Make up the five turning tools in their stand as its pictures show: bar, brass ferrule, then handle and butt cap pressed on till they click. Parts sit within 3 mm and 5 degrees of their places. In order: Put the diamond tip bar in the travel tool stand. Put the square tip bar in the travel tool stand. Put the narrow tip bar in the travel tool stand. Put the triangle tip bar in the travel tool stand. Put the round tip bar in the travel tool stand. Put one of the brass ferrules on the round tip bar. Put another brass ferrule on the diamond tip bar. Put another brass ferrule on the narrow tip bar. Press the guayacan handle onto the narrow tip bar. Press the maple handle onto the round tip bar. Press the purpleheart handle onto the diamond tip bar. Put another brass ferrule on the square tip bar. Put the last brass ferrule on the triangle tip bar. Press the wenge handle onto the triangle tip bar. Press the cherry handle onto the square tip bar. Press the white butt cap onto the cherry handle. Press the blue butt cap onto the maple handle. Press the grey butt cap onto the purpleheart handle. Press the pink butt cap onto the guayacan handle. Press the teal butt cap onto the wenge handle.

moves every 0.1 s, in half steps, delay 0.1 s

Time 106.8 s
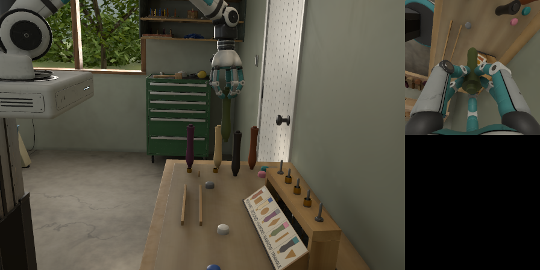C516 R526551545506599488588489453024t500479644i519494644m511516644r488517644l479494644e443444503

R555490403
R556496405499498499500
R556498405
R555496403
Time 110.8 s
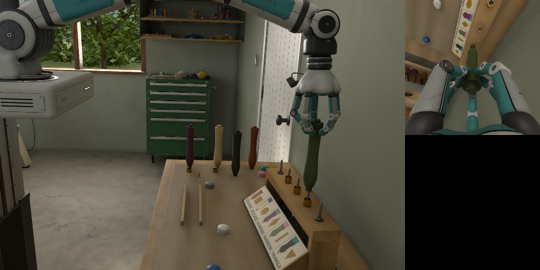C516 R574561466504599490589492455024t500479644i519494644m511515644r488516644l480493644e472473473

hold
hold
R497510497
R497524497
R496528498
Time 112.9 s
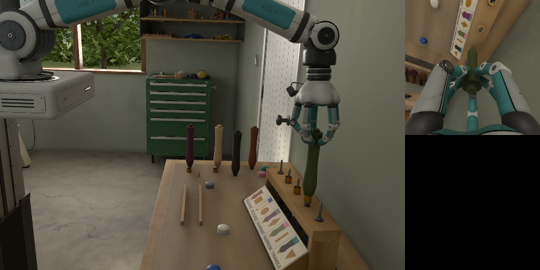C516 R574564466504599490589492455024t500479644i519494644m511515643r488516644l479494644e472474473

R496482498
hold
hold
hold
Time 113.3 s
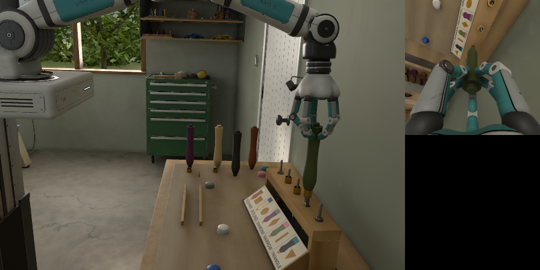C516 R574563466504599490589492455024t500479644i519494644m511515643r488516644l479494644e472473473

hold
hold
R497510497
R497524497
R496528498
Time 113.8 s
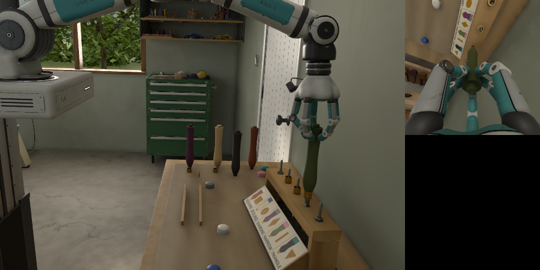C516 R574566466504599490589492455024t500479644i519494644m511515643r488516644l479494644e473475473

R496522498
R496514498
R496506498
R497500497
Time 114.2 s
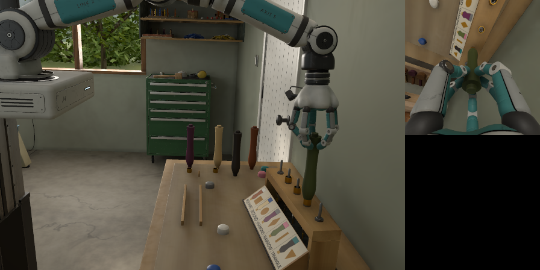C516 R574569466504599490589492455024t500479644i519494644m511515643r488516644l479494644e473476473

hold
R496498498
hold
R497500500t500518490i475508483m485480484r515479484l525508484
Rt500506497i491503496m495493496r506492496l509503496
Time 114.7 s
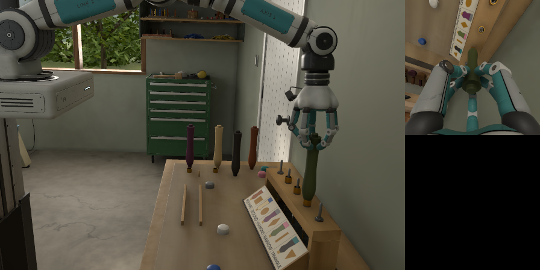C516 R574570466504599490589492455024t500479644i519494644m511515644r488516644l479494644e473476473

Rt500499500i500500501m500500501r500500501l500500501
Ri501500500m501500500r500500499l500500499
Rt500500499m500500499r500500499l500500499
Rt500500499i500500499m500500499r500500499l500500499
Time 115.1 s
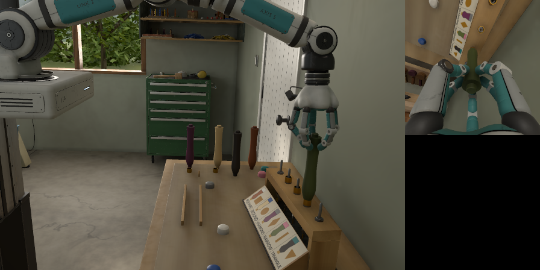C516 R574569466504599490589492455028t500477645i521494645m513517644r487518645l477493644e473476473

hold
Ri500500499
hold
R497498497
hold
R497496497t500498500i501499499m500501499r500500499l499500499
R496488498t500492501i507497501m505507500r496506500l494498500
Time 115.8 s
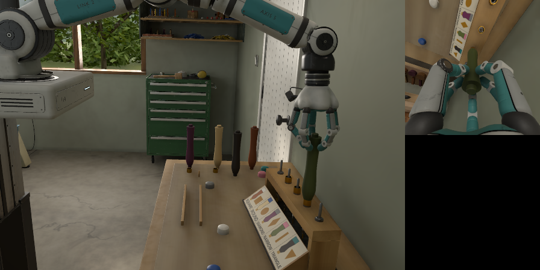C516 R574570466504599490589492455030t500476644i521493644m513518644r487519644l477493644e473476473

R496478498t500487502i512496502m509513501r491511501l488496501
R496460498m508511502r492510502l490496502
R497446500i508497502m505507502
R495438507500498500500t500498501r498503501l497499501
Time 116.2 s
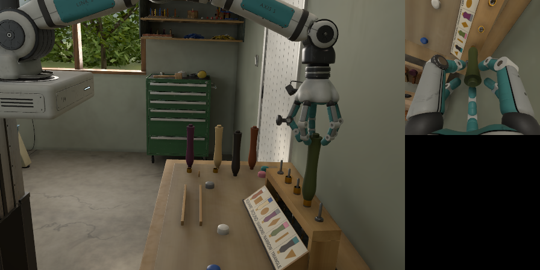C516 R573562466504599490589492455055t500464646i532490646m521529645r479528646l466489646e472473473

R491442517500496500500m501501501
R483458538500492500500l499500501
R474474560500486500500i501500500
R467488579500480500500
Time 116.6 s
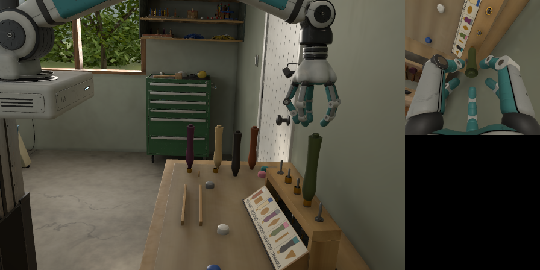C516 R571553474505599490592492461057t500463647i534489646m522530646r478529646l465489647e468466476

R462494592500478500500
R459498597500476500500
R461498599501476499500
R459498597501476499500
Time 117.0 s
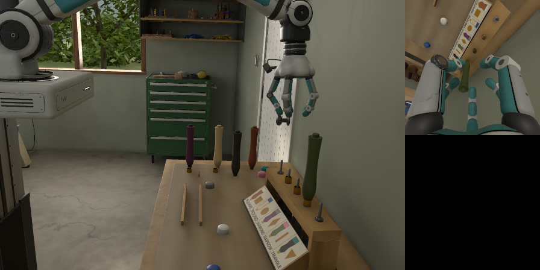C516 R563553495507599491597491478058t500463647i535489646m522530646r478529646l465489647e463458485

R459498597500476500500
R459498597500476500500
R459498597500478500500
R459496597501478499500
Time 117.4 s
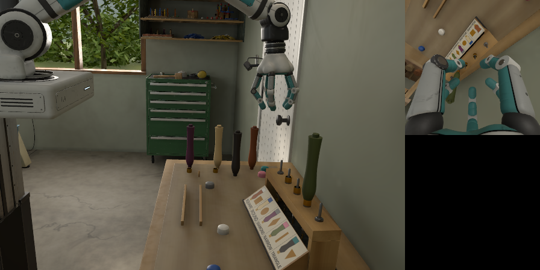C516 R555553517509599492599491495058t500463647i535489646m522530646r478529646l465489647e458454494

R459498597501476499500
R459498597501476499500
R461498599500476500500
R462498598501476501500
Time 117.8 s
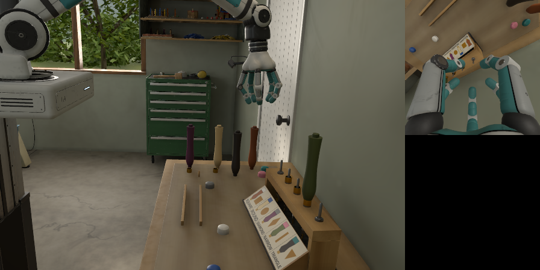C516 R546553539511599494599490513058t500463647i535489646m522530646r478529646l465489647e453453502

R461498596501476501500
R461496596501476499500
R459498597501476499500
R459508597500476500500
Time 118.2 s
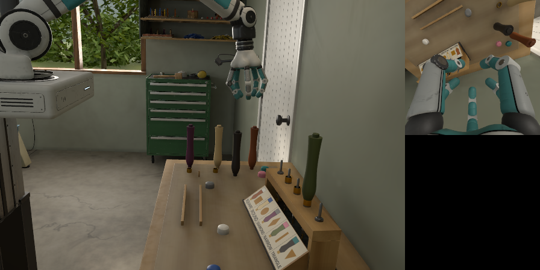C516 R538553560512599496595490530058t500463647i535489646m522530646r478529646l465489647e450454511

R459520597500476500500
R461538599501476499500
R461554596501476499500
R461570596501476499500
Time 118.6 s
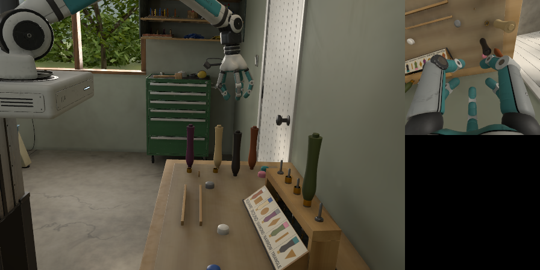C516 R530561582513599498588490547058t500463647i535489646m522530646r478529646l465489647e449462522

R461578596501478499500
R461582593501478499500
R464580588501478499500
R470572568501482499500
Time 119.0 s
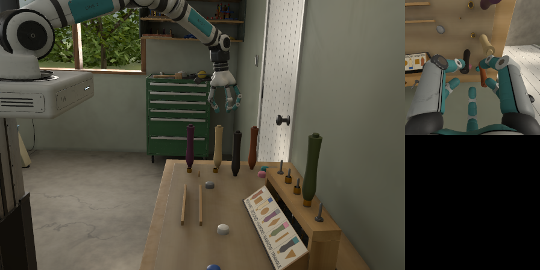C516 R523579603514599500579489561058t500463647i535489646m522530646r478529646l465489647e448479534

R477560549501488499500
R486542526501492499500
R493524510
R497508500
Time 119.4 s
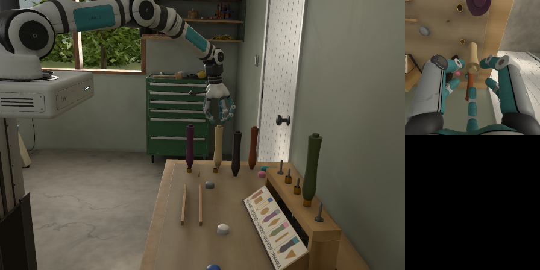C516 R520589611514599501575489566058t500463647i535489646m522530646r478529646l465489647e448489538

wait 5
R499496496
hold
hold
hold
R499510496t500503500i497501500m499498500r502498500l504501500
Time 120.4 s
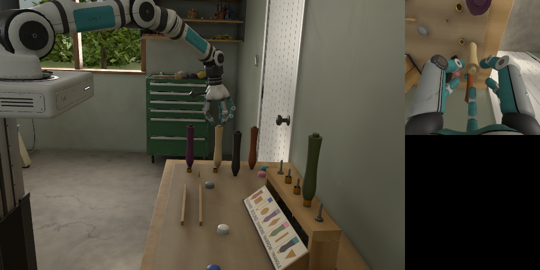C516 R520589610514599501575489566058t500463647i535489646m522530646r478529646l465489647e448489538

R500522494t500507500i494502500m496495500r504495500l507502500
R499534496t500510500i491503500m495492500r505493500l510503500
R497536497t500511500i489503500m493491500r506491500l511503500
R497536497t500505500m495493500l505502500
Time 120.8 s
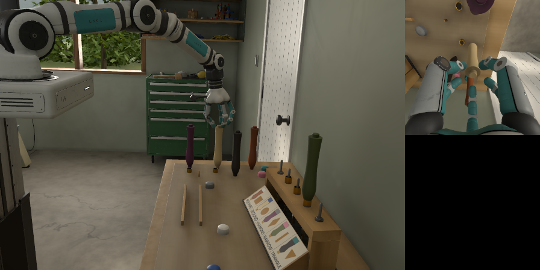C516 R520595610514599501575489566044t500471647i529491647m518525646r482525646l472491647e449494539

R497530497t500507497i489503496m494491496r506491496l511504495
R496522496t500501500i499501500m500499500r501500500l502501500
R497510497t500503501m499499501l499500501
R497506497t500508497i488504495m493491495r507490495l512503495
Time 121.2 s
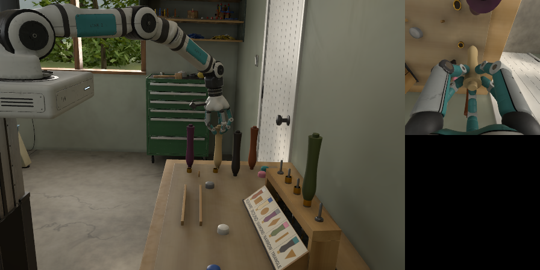C516 R520601610514599501575489566031t500477646i522493646m514519646r486519645l478493646e449498539

Rt500518489i473509483m484478483r516478484l527508483
Rt500525483i465511474m479471474r521470475l535511474
Rt500522486i469510478m481474478r519474478l531511477
Rt500522486i469510477m481474477r519473477l532511476
